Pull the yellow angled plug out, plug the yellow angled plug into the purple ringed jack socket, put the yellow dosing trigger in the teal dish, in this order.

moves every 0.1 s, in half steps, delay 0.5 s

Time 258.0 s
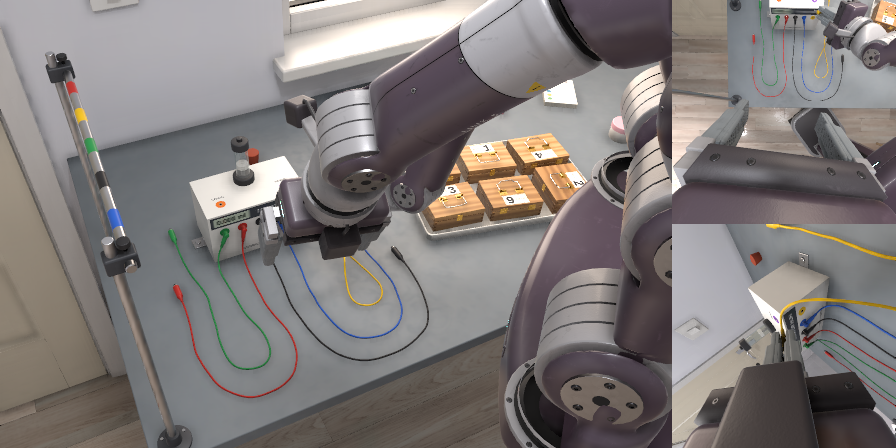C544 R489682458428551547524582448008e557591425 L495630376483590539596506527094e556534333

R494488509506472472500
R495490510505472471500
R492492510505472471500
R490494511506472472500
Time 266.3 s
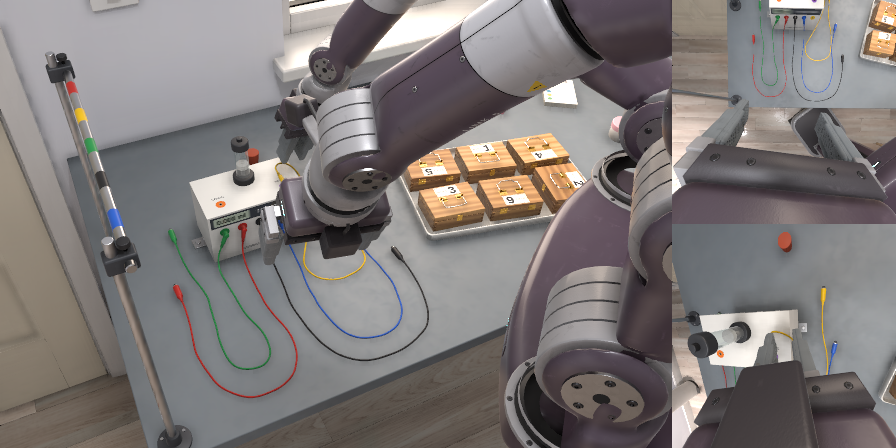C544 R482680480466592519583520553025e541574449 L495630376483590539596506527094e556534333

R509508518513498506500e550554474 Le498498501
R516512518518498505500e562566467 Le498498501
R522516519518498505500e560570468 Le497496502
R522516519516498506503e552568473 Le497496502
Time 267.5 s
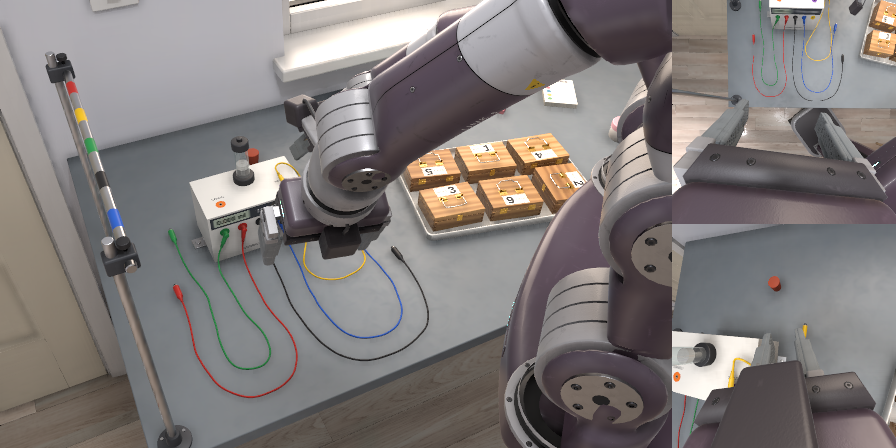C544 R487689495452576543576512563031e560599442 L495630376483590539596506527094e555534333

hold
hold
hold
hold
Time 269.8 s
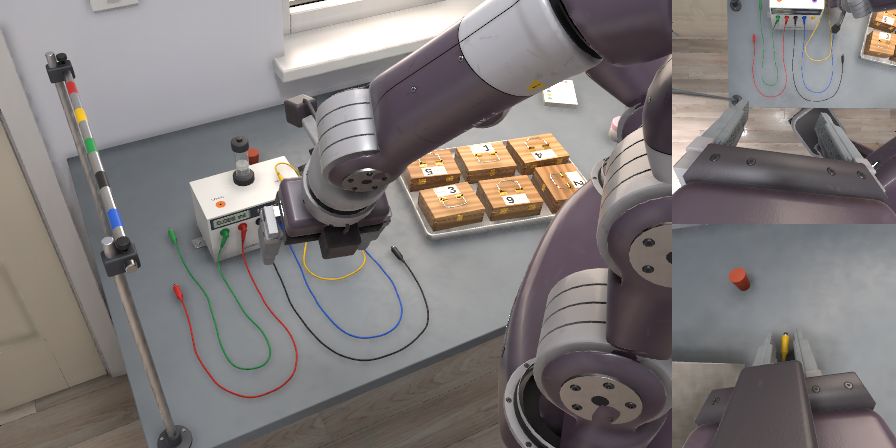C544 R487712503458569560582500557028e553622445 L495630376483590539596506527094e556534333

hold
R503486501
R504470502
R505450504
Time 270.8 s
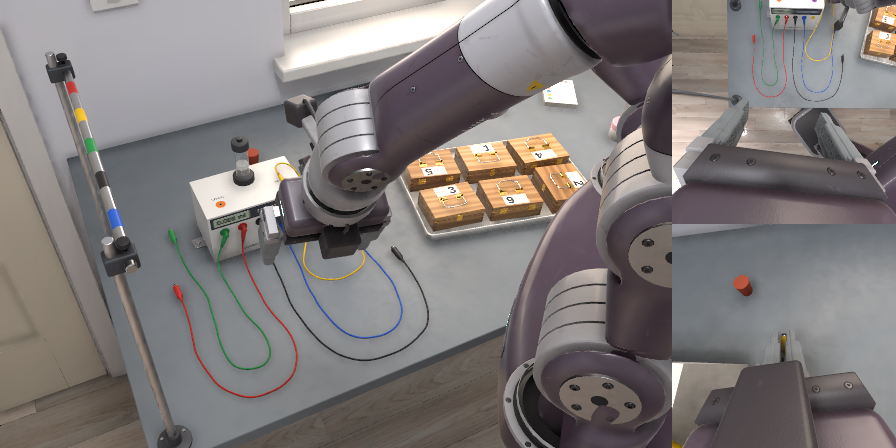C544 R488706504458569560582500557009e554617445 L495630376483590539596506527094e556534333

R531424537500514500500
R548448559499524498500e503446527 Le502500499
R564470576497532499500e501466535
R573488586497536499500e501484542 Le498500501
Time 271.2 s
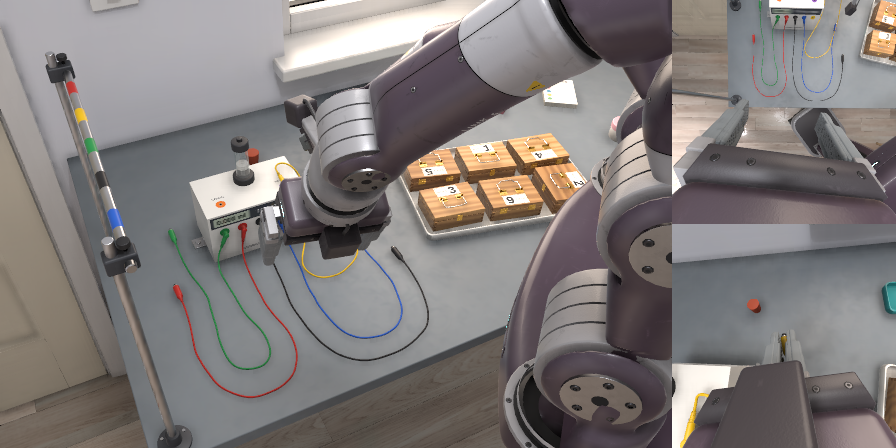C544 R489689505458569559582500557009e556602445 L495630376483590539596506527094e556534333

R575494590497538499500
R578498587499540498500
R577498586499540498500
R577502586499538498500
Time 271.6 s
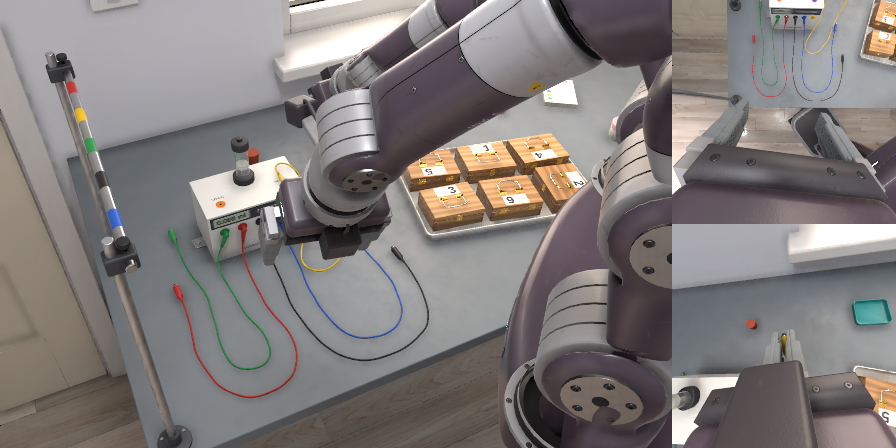C544 R495674513464569563587500550009e558589447 L495630376483590539596506527094e556534333

R573508583497536499500
R566522572499532498500
R554540558500526500500
R540554543500520500500
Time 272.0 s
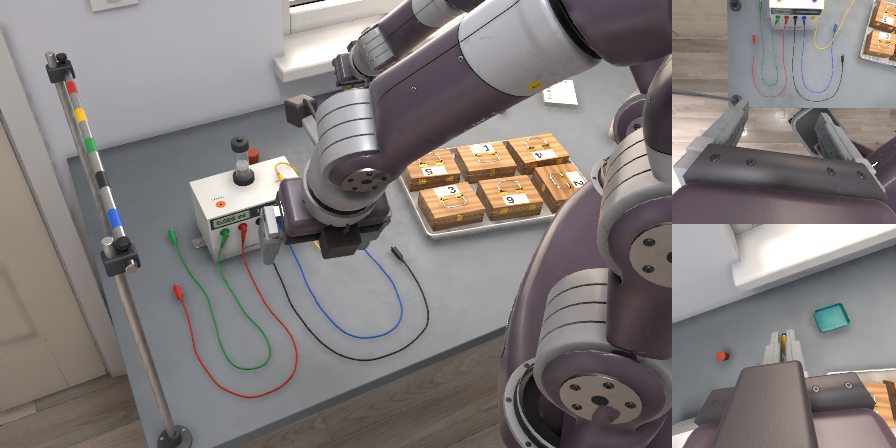C544 R510673531482570569597501525009e559587456 L495630376483590539596506527094e556534333

R531564532500514500500
R521572522502510499500
R518574517502506499500
R513568513503504501500
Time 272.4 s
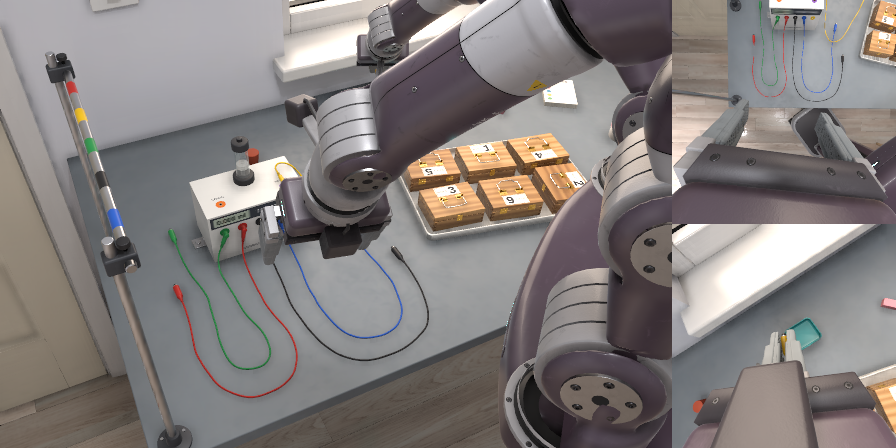C544 R523675547498572569600501502009e560592467 L495630376483590539596506527094e556534333

R512560511501504502500
R509546506
R505528504
R503512501
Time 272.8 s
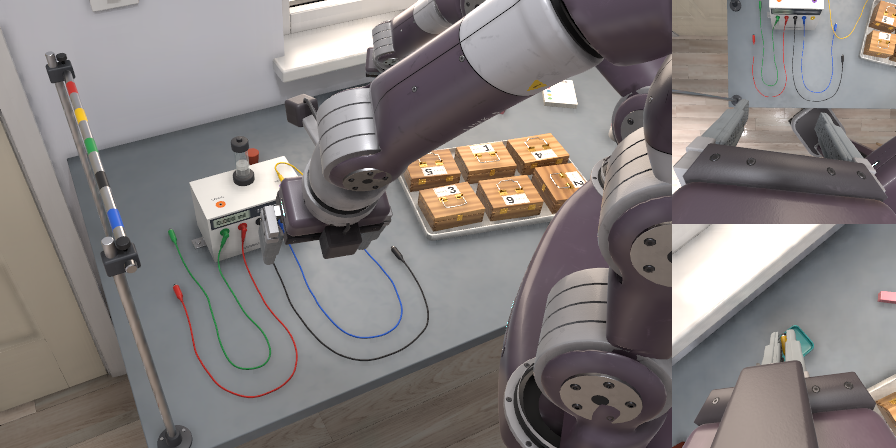C544 R531689556509573568599500488009e560606473 L495630376483590539596506527094e556534333

hold
hold
hold
hold
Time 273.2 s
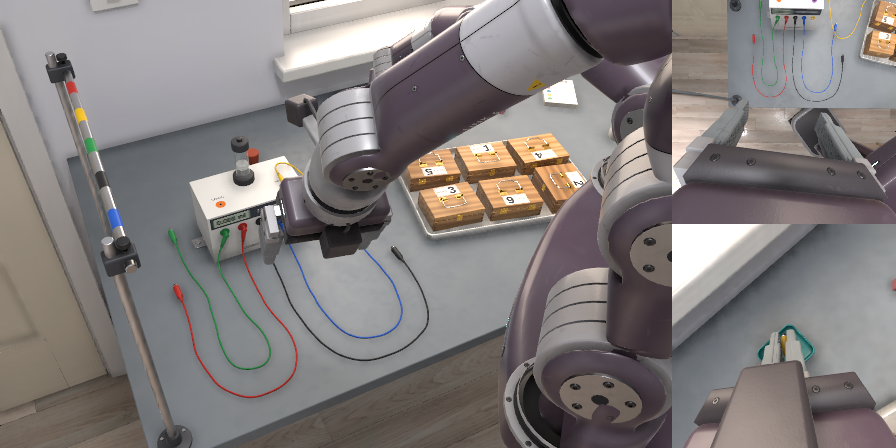C544 R533702559511573568599500484010e560618475 L495630376483590539596506527094e556534333

hold
hold
R499496498
hold
hold
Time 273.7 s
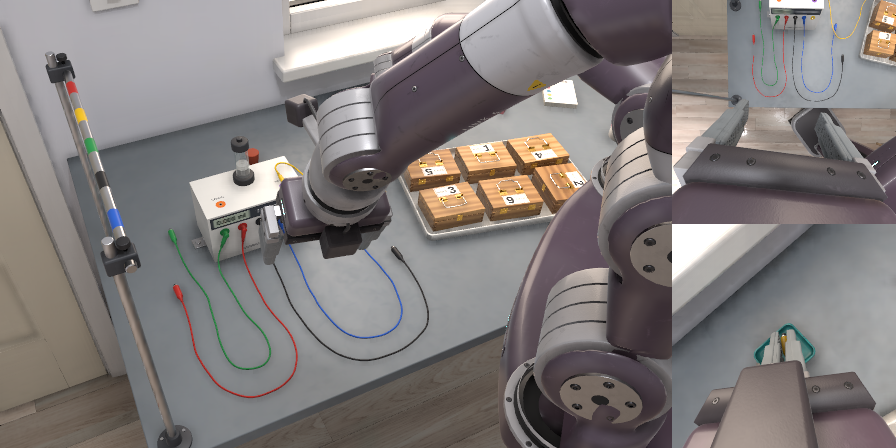C544 R534704560510572568599500485010e560620476 L495630376483590539596506527094e556534333

hold
R498504501
R495514503
R495520503
R497520502
R498518501
R500512500
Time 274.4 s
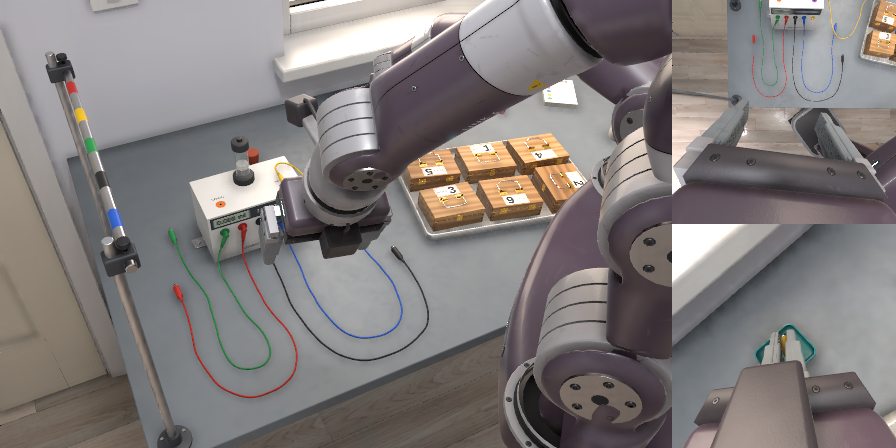C544 R533704560510572568599500485010e560620476 L495630376483590539596506527094e556534333

R501506497
hold
hold
hold
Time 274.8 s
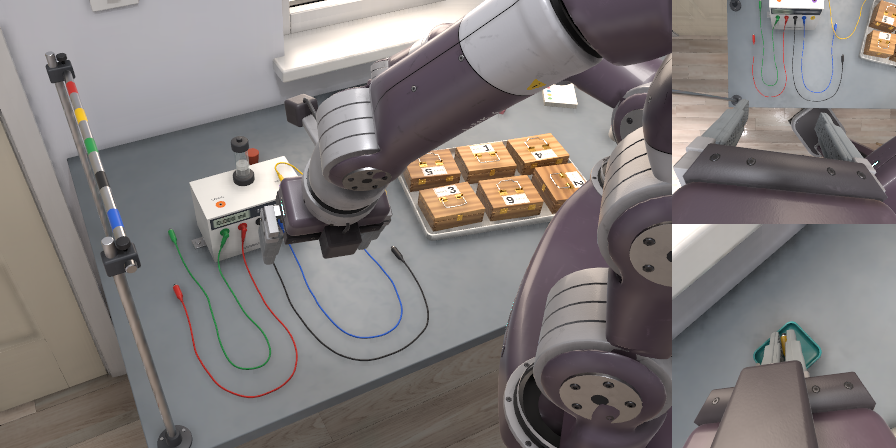C544 R532709561511573568599500485010e560626476 L495630376483590539596506527094e556534333

R502498499500502500512
hold
hold
hold
R501490497
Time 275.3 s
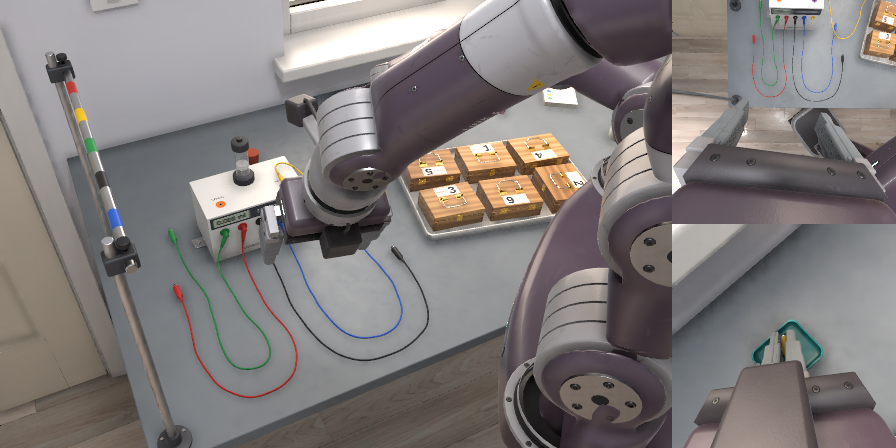C544 R532710561510572568599500485010e560628476 L495630376483590539596506527094e556534333

R499478496
R500462493
R501448490
R497432485500500500507
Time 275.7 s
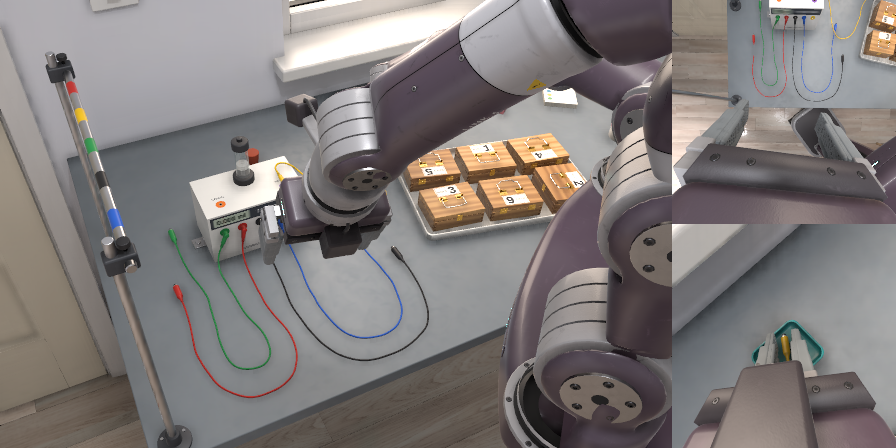C544 R532710561511573568599500484022e559628476 L495630376483590539596506527094e556534333

R496422476e495416489 Le498502501
R496414469500500500509e496408483 Le498502501
R495412463
R496420464500502500505
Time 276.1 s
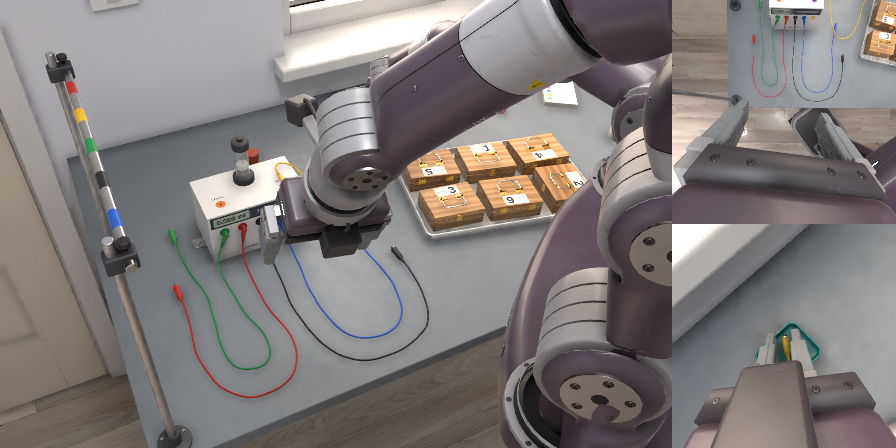C544 R532705560511572568599500484022e559624476 L495630376483590539596506527094e556534333

R496432469499502498500
R496450476
R499464484
R501478490
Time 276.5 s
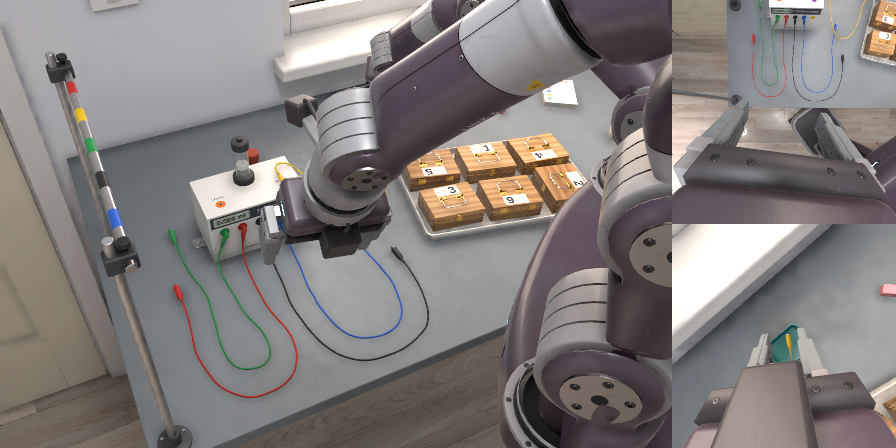C544 R531692556510572569599500485038e559608473 L495630376483590539596506527094e556534333

R499488496500500500500
R501498497500500500503
hold
hold
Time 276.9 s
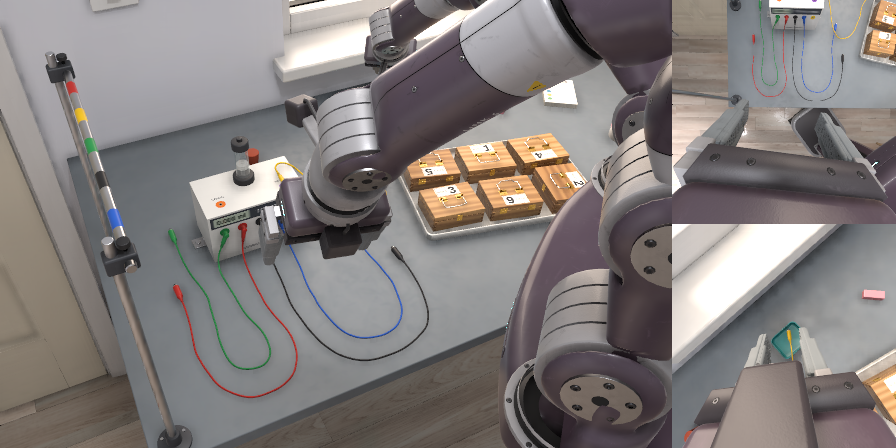C544 R530678550511572569599500484043e560594468 L495630376483590539596506527094e556534333

hold
hold
hold
hold
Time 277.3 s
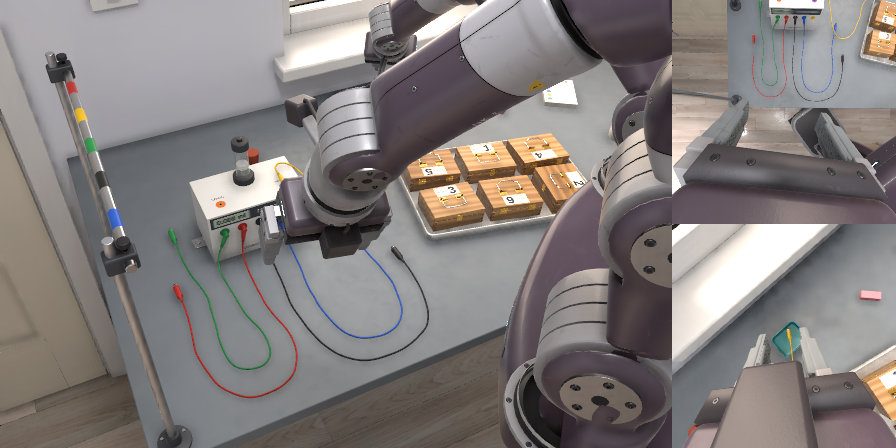C544 R530675549511572568599500484046e560592467 L495630376483590539596506527094e556534333

hold
hold
hold
hold
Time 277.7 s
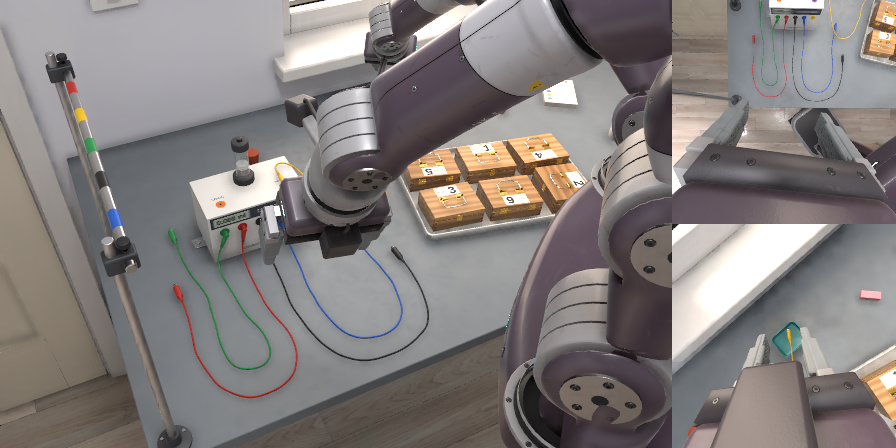C544 R530675549511572568599500484046e560592467 L495630376483590539596506527094e556534333

hold
hold
hold
hold
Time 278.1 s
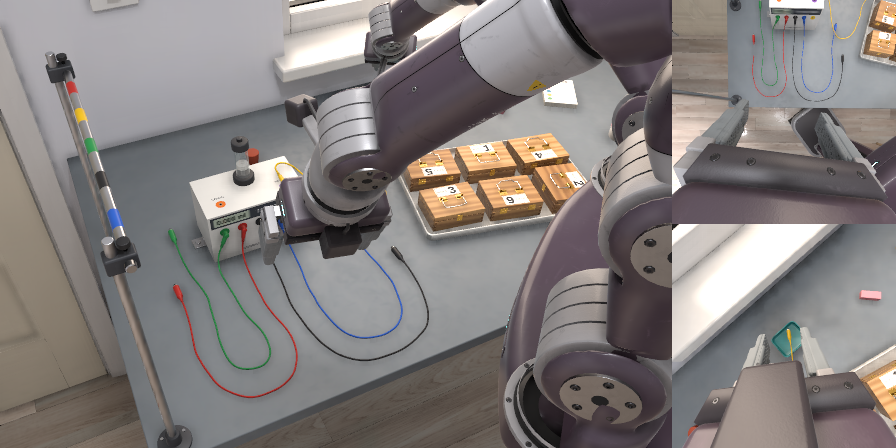C544 R530675549511572568599500484046e560592467 L495630376483590539596506527094e556534333

done
